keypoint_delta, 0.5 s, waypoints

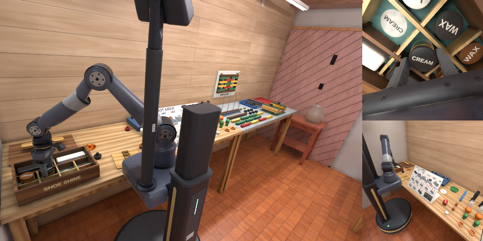R -551 623 701, -1 100 0, 21 0 -98, 52. Base. Camera 688, 5 39 92, 99 -12 0

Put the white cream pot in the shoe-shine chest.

R500484500499500506501500494 B500500500
